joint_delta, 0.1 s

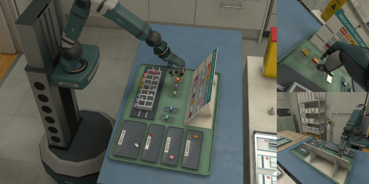R joints 4 14 109 20 -4, 610 -28 51, 0 -4 -100, 100 -2 0, 11, tips 15 28 125, 15 65 125, 7 43 74. Torso joints 481. Base. Camera 780 -1377 1275, -19 69 -70, 97 23 -3

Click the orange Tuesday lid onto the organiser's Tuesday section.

R498510494496498501t499500500i500500500m500500500 B500500500
